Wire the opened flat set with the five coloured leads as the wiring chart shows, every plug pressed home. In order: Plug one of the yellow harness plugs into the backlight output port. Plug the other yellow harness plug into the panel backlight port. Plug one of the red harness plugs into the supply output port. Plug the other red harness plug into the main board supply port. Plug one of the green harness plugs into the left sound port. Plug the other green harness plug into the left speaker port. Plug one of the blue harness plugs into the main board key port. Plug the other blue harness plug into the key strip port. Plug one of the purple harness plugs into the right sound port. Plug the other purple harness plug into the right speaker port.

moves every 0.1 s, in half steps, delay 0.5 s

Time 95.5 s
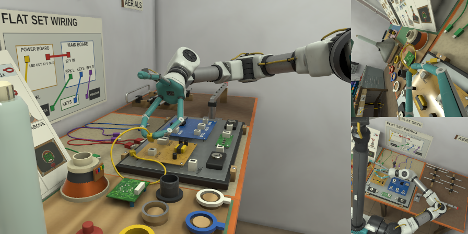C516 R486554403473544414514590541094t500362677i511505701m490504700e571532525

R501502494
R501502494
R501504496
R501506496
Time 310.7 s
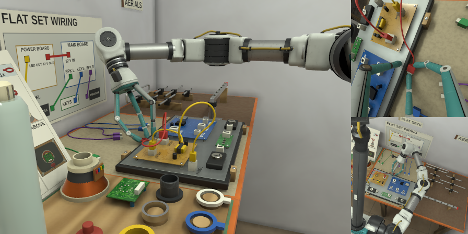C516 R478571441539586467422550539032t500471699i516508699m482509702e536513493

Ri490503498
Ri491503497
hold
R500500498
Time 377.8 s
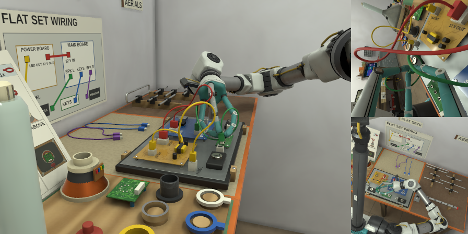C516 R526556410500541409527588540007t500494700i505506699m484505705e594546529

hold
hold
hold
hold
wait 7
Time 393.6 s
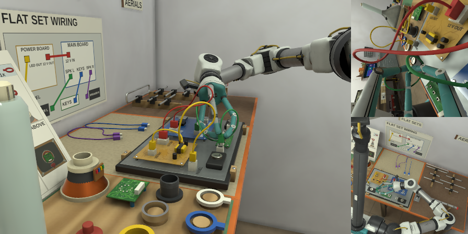C516 R525557410500541409527588540007t500495700i505506699m484505705e593524535

hold
hold
R501496496505494505500
R499496496508488510500
R499494496511482515500
R499494496512480517500
R499492498512478517500
R499492498512478517500
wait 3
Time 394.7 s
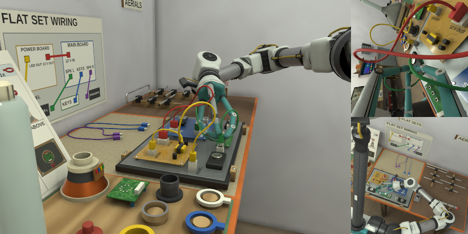C516 R525557410502544410521587544007t500495700i505506699m484505705e590524534

R502498499502498500500
hold
hold
R501498496
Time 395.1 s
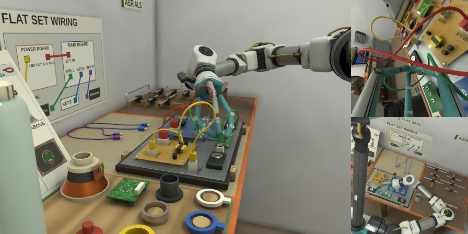C516 R525556410508550414508586550007t500495700i505506699m484505705e586522533

hold
hold
hold
hold
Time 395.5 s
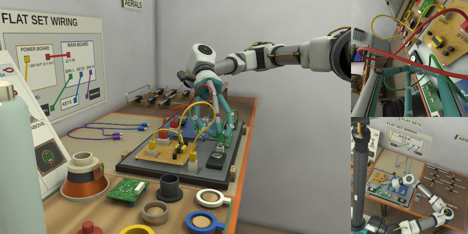C516 R526556411509551414507586551007t500495700i505506699m484505705e585521533

hold
hold
hold
hold
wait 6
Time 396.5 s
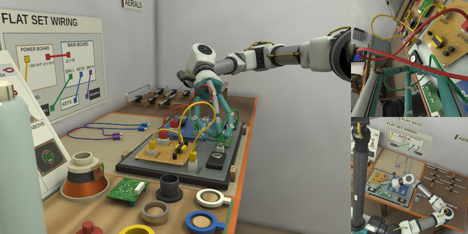C516 R525556410509551414507586551007t500495700i505506699m484505705e585521533

hold
hold
hold
hold
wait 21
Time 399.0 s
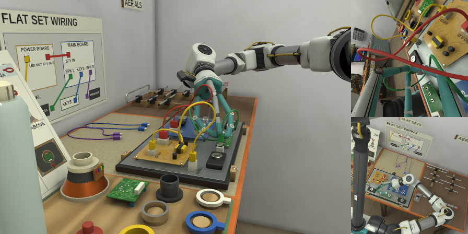C516 R525556410509551414507586551007t500495700i504506699m484505705e585521533

hold
hold
hold
hold
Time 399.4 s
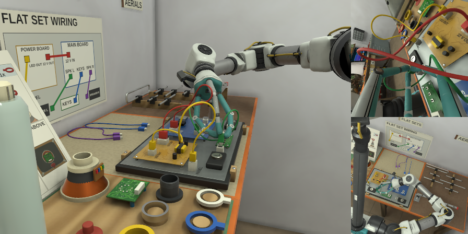C516 R525556410509551414507586551007t500495700i504506699m484505705e585521533

hold
hold
hold
hold
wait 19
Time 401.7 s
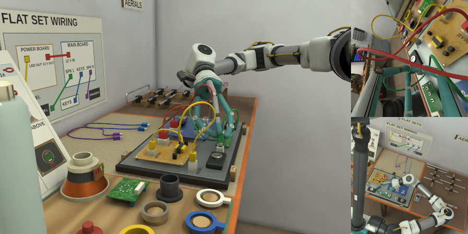C516 R525556410509551414507586551007t500495700i504506699m484505705e585521533

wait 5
R502498499504506507500
R504498501509512513500
R506500500511512513500
R505502497
R503504495
R504504493
R504502493
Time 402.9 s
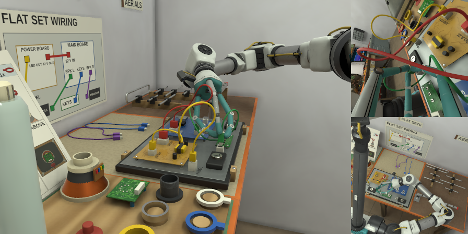C516 R525556410508551414506585552007t500495700i504506699m484505705e585521533

R504502493
R501502494
R501504496
hold
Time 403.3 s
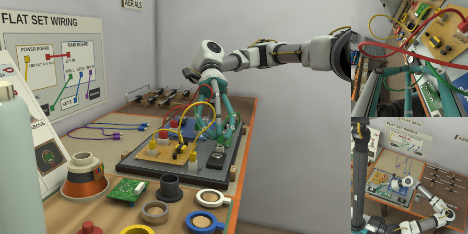C516 R526557411501555417505583555007t500495700i504506699m484505705e588519534

Rt500499498i502495500
Rt500499497i503492500
Rt500500496i503491500
Rt500503498
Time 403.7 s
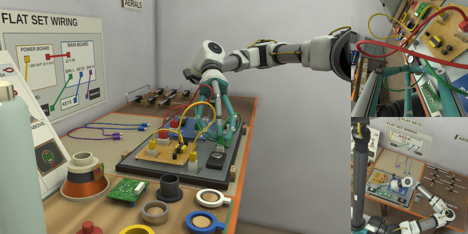C516 R526558410501555417504583555007t500494701i504506699m484504705e588519534

Rt500504500i497501501
Rt500506503i494508501
Rt500507502i491513499
Rt500507502i491513498
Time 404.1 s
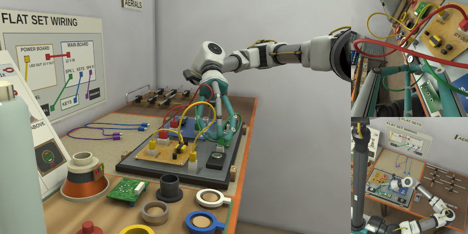C516 R526558410501555417505583555008t500492699i507502699m485503705e587520534

Rt500506499i491510495
Rt500505497i492504495
Rt500500497i493496496
hold
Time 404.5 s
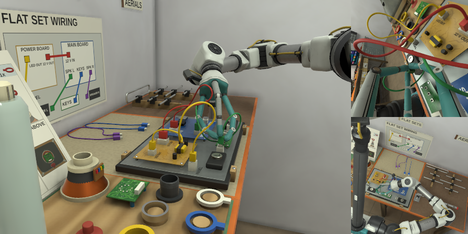C516 R526558410501555417505583555007t500493699i507500701m485503705e587520534

hold
Rt500500499i502488502
Rt500501499i501483502
R500494498t500503499i500482501
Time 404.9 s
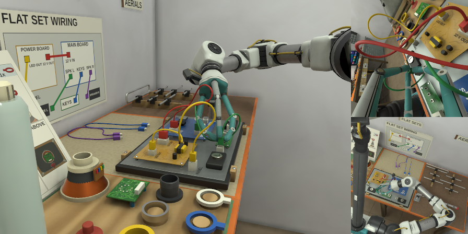C516 R526558410501555417505583555009t500495701i504512698m484504705e587519534

Rt500504499i497490499
R498494500t500505499i496502498
Rt500503500i497509499
R498500500t500501500i497509499
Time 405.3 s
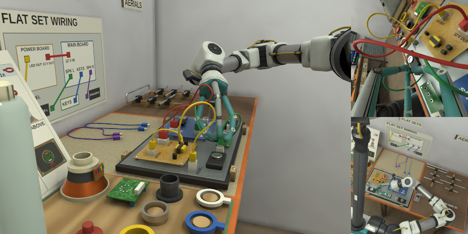C516 R526558410501555417505583555009t500492700i506507699m485503705e587520534

Ri496506499
R500502498
Ri497503499
Ri496504498
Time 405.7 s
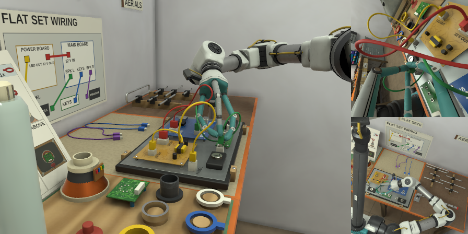C516 R526558410501555417505583555009t500493699i508493701m486503704e587519534

Ri495505497
Ri495504497
Ri494502498
R500498498
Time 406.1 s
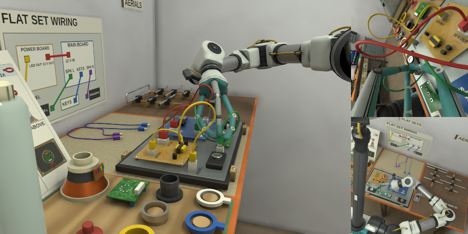C516 R526558410501555417505583555006t500493700i507502700m485502705e587519534

R500496498
R502494499500504500500
R504494499502514500500
R507494498502522500500
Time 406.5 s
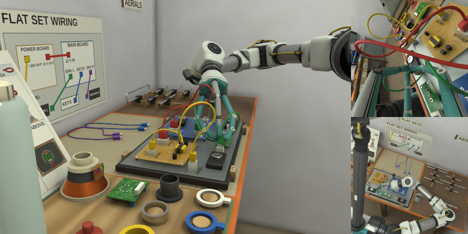C516 R526558410501555417505583555007t500494699i506506698m485502705e588520534

R511494499504530501500
R509496498504528501500e542480513
R507496498502520500500e531484508
R505498497
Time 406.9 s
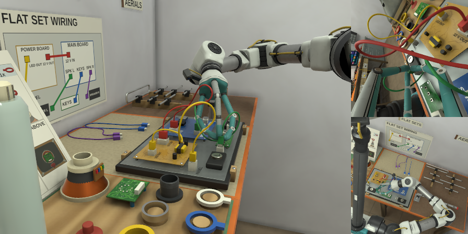C516 R526558410500555417505583555007t500494699i505506699m485502705e588519534

hold
hold
hold
hold
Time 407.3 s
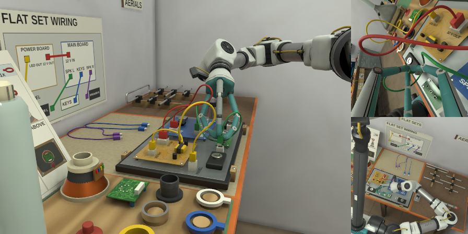C516 R526557411488557418513582555007t500494699i505506699m485503705e593517536

hold
hold
R501500496
hold
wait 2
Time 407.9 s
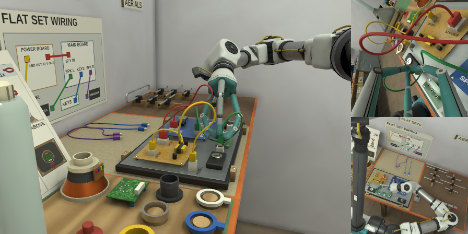C516 R526557411486557419514582555007t500494699i505506699m485503705e595516536

R499498498500488500500
R497498497500478500500
R495498497
R497500495500486500500
R501500496
R501502496
hold
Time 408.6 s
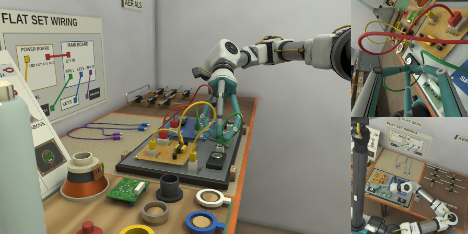C516 R526558410487557419514582555006t500495699i505506699m485503705e594516536

hold
R500504498
R501508496
hold
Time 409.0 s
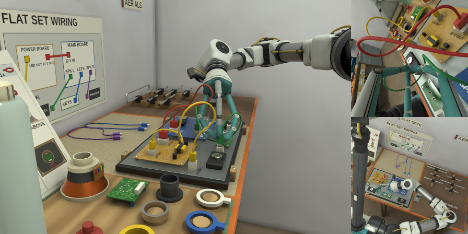C516 R526558410494556418509582556006t500495699i505506699m485503705e591517535

hold
hold
R502504499
Ri500498502
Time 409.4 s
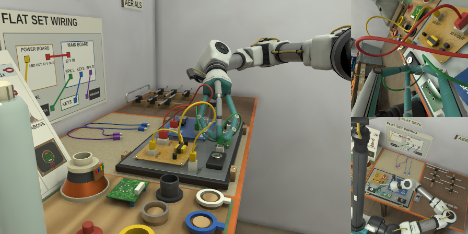C516 R526558410494556418508582556007t500494699i505506698m485502705e591518535

Rt500503500i501496503
Rt500505499i500496503
R500500498t500507498i498497501
R500498498t500509497i495499498
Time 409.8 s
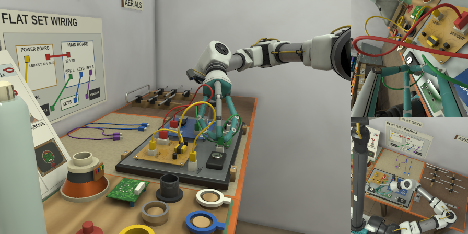C516 R526558410494556417508583556007t500492700i505505698m485501704e590518535

Rt500510496i495501496
R501500496
hold
R501502496
